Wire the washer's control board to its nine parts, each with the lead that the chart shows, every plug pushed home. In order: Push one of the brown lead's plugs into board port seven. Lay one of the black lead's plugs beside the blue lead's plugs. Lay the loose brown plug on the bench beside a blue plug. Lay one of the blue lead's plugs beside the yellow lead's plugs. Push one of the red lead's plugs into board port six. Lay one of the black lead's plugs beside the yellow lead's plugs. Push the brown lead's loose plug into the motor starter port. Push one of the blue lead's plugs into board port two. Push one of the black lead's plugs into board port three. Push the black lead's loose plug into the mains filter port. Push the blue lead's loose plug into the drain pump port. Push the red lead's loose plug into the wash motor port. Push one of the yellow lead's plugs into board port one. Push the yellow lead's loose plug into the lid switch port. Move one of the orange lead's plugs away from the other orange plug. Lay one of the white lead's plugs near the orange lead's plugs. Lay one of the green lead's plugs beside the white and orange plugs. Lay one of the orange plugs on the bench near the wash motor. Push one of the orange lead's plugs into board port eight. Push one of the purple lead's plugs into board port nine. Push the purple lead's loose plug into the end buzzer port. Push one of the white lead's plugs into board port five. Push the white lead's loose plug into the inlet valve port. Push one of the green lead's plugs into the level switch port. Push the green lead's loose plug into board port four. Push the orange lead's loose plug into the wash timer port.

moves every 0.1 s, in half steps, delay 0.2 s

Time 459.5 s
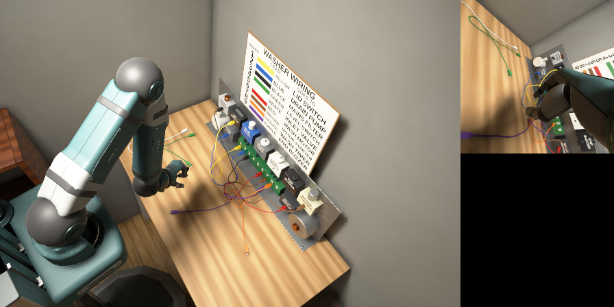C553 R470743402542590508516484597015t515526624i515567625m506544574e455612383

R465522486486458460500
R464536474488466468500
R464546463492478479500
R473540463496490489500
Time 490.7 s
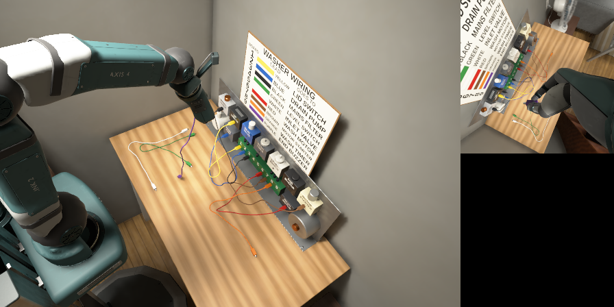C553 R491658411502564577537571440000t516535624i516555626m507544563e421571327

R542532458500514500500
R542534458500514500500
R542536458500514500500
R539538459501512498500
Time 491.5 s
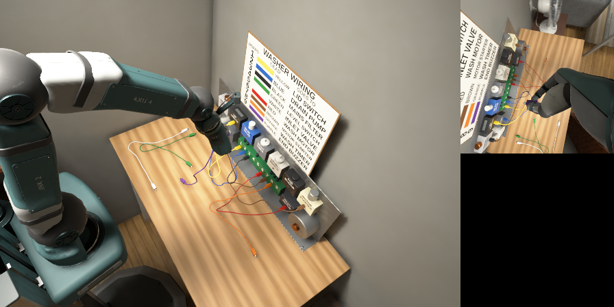C553 R508675395517563575524571434000t516535624i516555626m507544563e430573332

R543588450505516494500
R543594452506516492500
R541600460506514492500
R540604466504512491500
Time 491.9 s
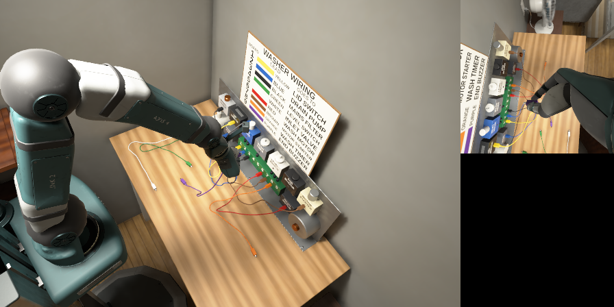C553 R517691386529560575520573434000t516535624i516555626m507544563e443577337

R540606477505510489500
R537606487508508488500
R535608501508504488500
R532608513507502490500
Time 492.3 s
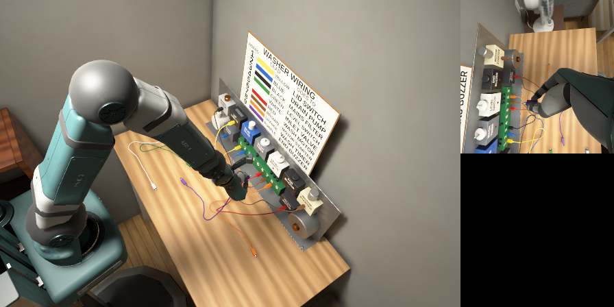C553 R526713381538555574519574436000t516535624i516555626m507544563e462588344

R531606523507500490500
R535602530505498489500t502525489i505475488
R538590531504498491500
R542578533503498495500
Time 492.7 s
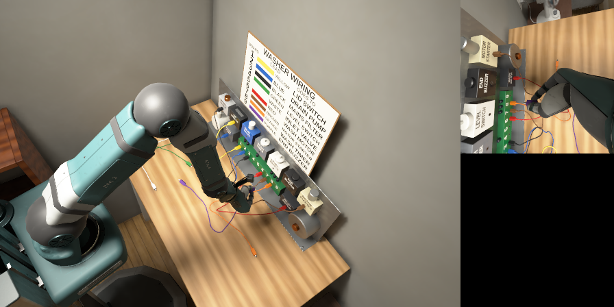C553 R533735384543548576524575439000t516535624i516555626m507544563e479608353

R548564534502498496500
R554556536
R556550535
R555546534
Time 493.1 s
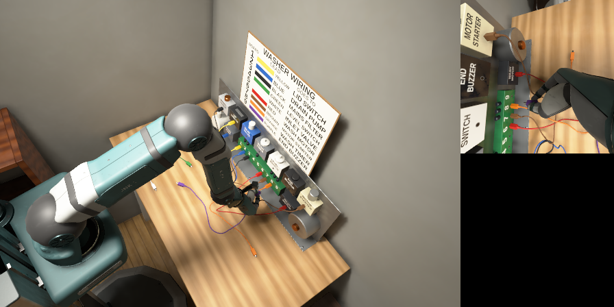C553 R542750392544545578528575441000t515535624i516555626m507544563e486624358

R543538527t503525490i506473487
R530532516500500500500
R518530509
R513528506
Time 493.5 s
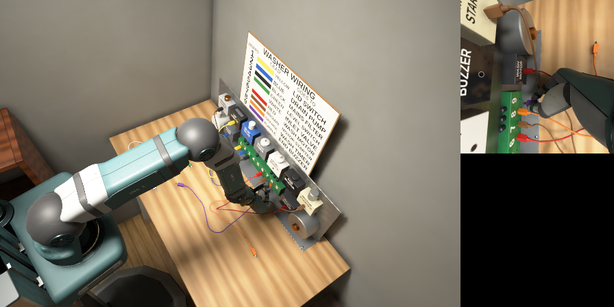C553 R552759398543545578528576441000t515535624i516555626m507544563e489635360

R507518503
hold
hold
hold
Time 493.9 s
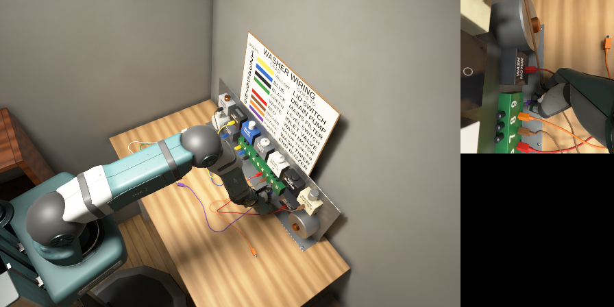C553 R554764399543545578528576441000t515535624i516555626m507544563e490639360

hold
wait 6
R504500502
R508500502
R510500502
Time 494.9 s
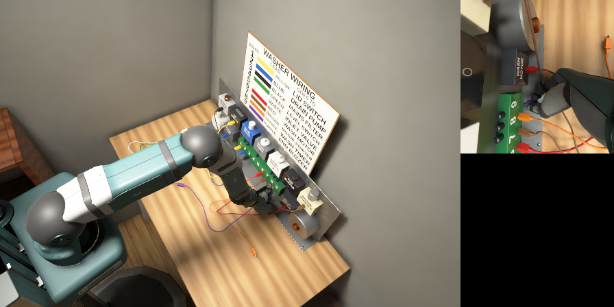C553 R554764399543545578528576441000t515535624i516555626m507544563e490639360

R509500504
R506500505
R506500505
R508500506
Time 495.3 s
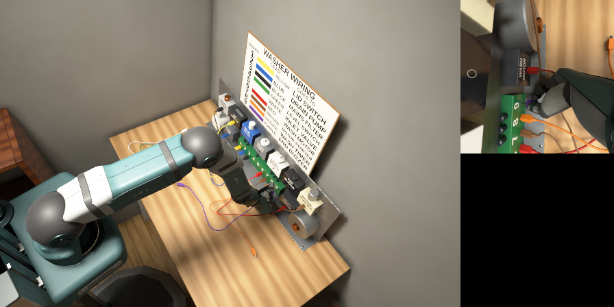C553 R556764400543545578528576441000t515535624i516555626m507544563e490640360

R509498509
R510498511
R512498512500498500500
R515498516
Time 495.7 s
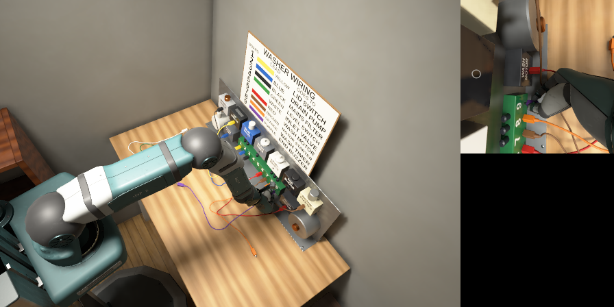C553 R557764400543545578528576441000t515535624i516555626m507544563e490640360

R515498516
R517496517
R518496517
hold
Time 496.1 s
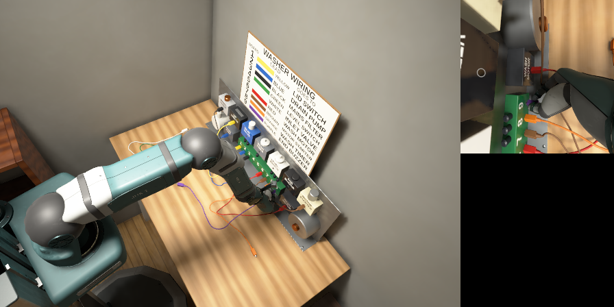C553 R558764401543546578528575441000t514535624i516556626m507544563e490641361

hold
hold
R506498507
R501498503t504525490i505473487m500501500
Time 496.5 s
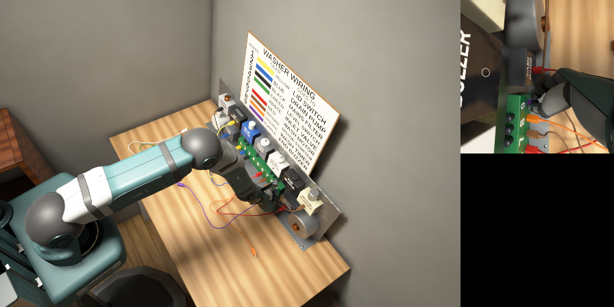C553 R559764402542546578528575440000t514535624i516556626m507544563e490641361

R501500503500500500500t503518494i504481492m500500502
Rt501504498i501497497m500499504
Rt500495500i496507499m500499509
Rt500493500i492510499m499501507
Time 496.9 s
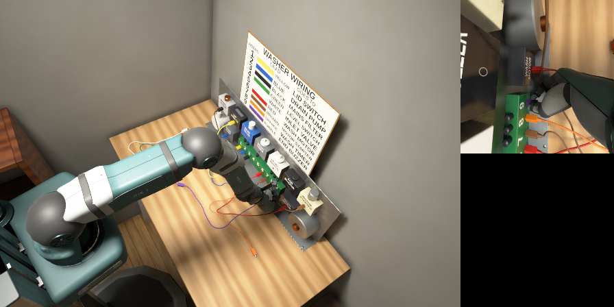C553 R558764401542546578527575440000t515535624i523555626m507545564e490641361

Rt501493501i495509500m499500506
Rt501497501i497507500m500500502
Rm500500501
R497498496t500501500m500500501
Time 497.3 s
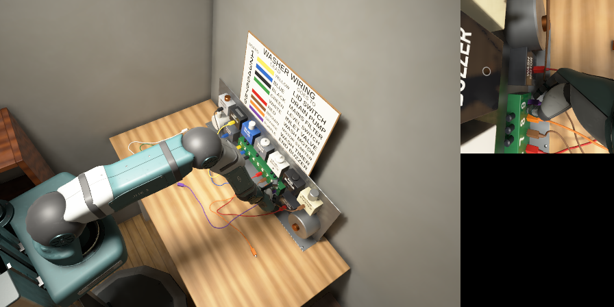C553 R559764402543546578528575441011t515528624i515565625m506544573e490641361

R486492487i499500500
R474484475500502500500
R463478467i500498500
R453472464500502500500i500497500
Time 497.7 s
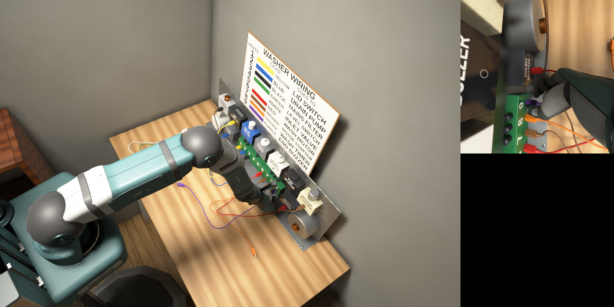C553 R557763400543546578528575440012t515529625i515568625m506544574e490639360

R437466459
R421462456
R409458457498496499500i500499500
R406458465494488495500t500497500i500503500
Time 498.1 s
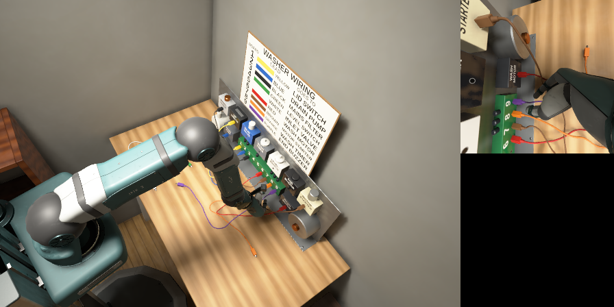C553 R546756392544546577527575440011t515529624i515565625m506544574e488630358

R413462483485472491500
R421468503477456487500
R435476520472446485500i500501500
R444480531471442482500
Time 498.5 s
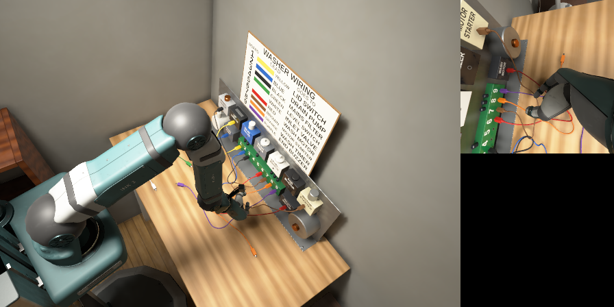C553 R525747386532552579542567439015t515526624i515568625m506544574e482615356

R446484534471440482500
R448484535471440482500
R451482534472442480500
R449484533472442480500
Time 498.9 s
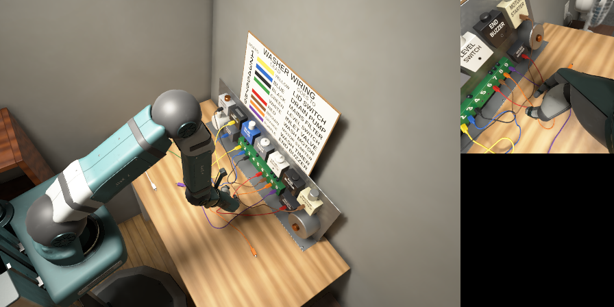C553 R514745391510564576570550449015t515526624i515568625m506544574e478612359

R448484535474440481500
R448486535474440479500
R448488535474440479500
R448490535474440479500
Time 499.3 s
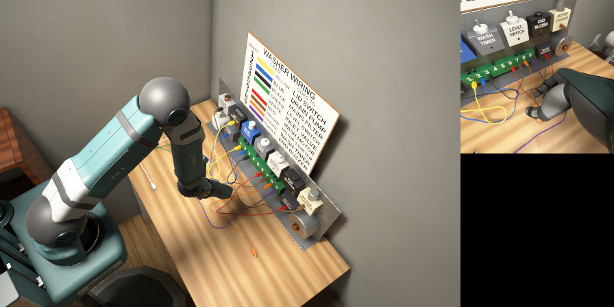C553 R503742397490578561593530477015t515526624i515568625m506544574e473607362

R448492535477440478500
R448494535477440478500
R446496534477440478500
R446496534478440476500
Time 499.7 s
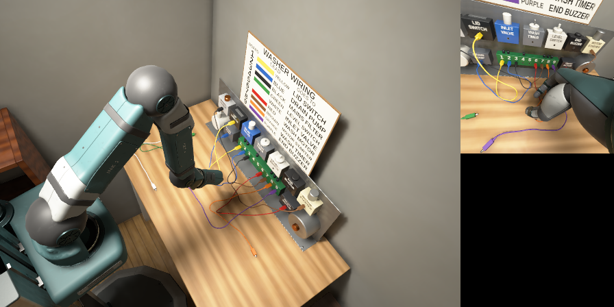C553 R491740403482591536597511520015t515526624i515568625m506544574e465603367

R444498534480440477500
R445498532481440475500
R445498532481440475500
R445500532481440475500
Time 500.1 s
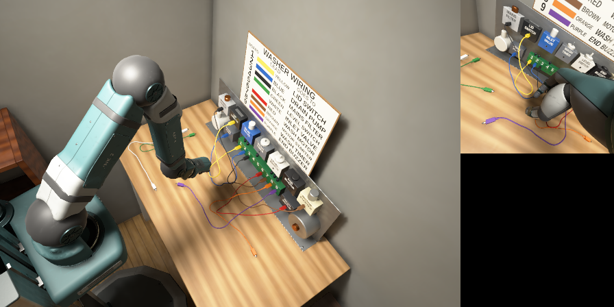C553 R482740408486598516584503554015t515526624i515568625m506544574e460602371

R445502532483440474500
R444506529485442475500
R447520528485444475500
R453536524489450477500
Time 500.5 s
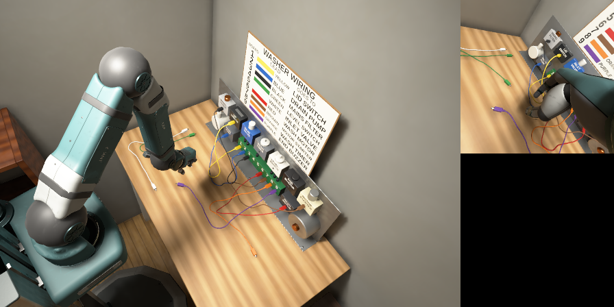C553 R471741414504600499549499587015t515526624i515568625m506544574e451601377

R468546516493468486500
R483542508496486494500
R495526502
R498510499
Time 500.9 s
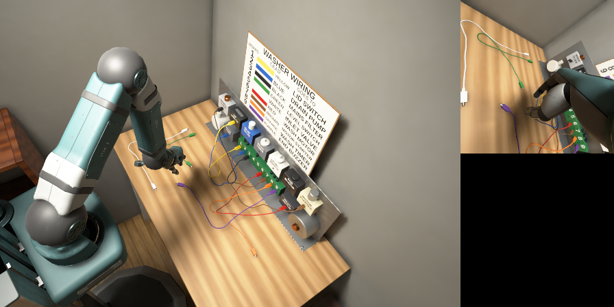C553 R465748417517599495526500597015t515526624i515568625m506544574e448606383

hold
hold
hold
hold
hold
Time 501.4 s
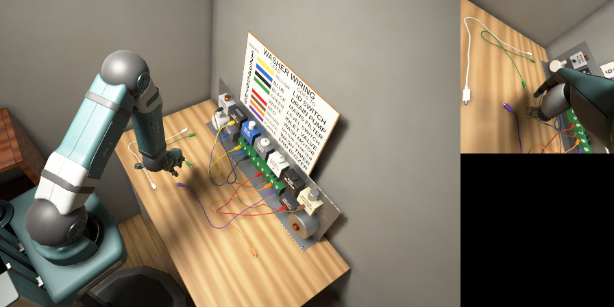C553 R464750417517598495525501597015t515526624i515568625m506544574e449610385

R500516500
R502536501
R502558501
R504570502502502501500
R502572501
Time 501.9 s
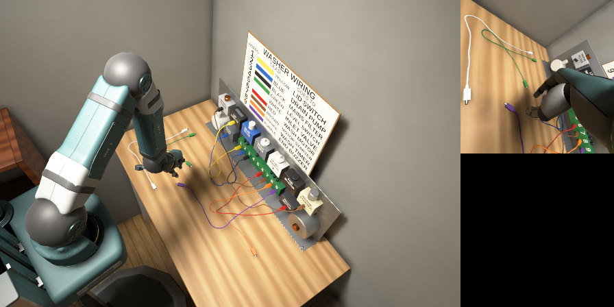C553 R465755417517598495525501597015t515526624i515568625m506544574e451616388

R502566501
R501556498
R501548498
R500538500
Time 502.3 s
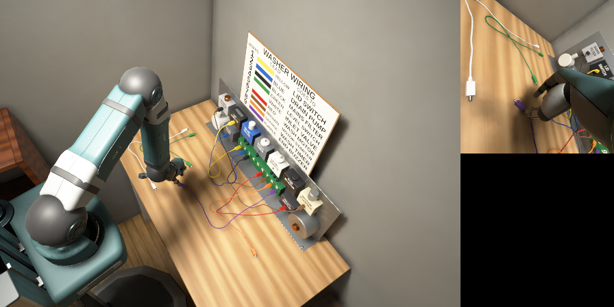C553 R465769418516599495526500597015t515526624i515568625m506544574e454630394

R500526500
R500512500
hold
R500500500
